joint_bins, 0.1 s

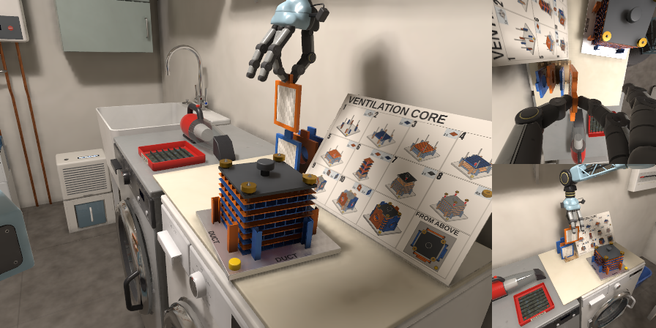R joints 18 37 23 73 -12 76 -153, 815 -46 325, -6 3 -100, -92 38 7, 3, tips 0 -13 175, 30 95 176, 0 13 177, -30 95 176. Torso joints 530. Base. Camera 91 -519 402, 71 60 -36, 65 -76 3

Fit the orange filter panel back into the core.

135 123 128 139 130 122 124 0 128 128 128 128 128 128 128 128 128 128 128 128 128 128 128 128
